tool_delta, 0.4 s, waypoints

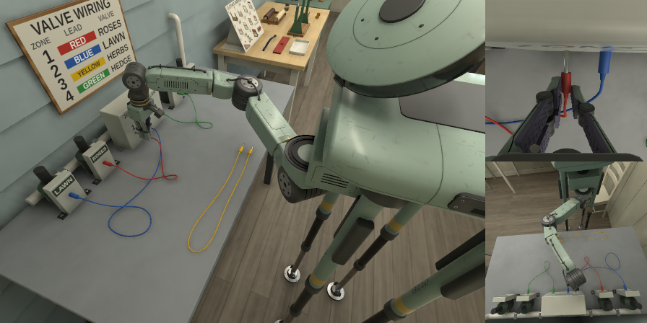R -353 652 761, -10 99 3, 34 0 94, 13. Base. Camera 726, 2 72 69, 100 -3 0

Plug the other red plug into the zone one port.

R520500502500500500494 B500500500
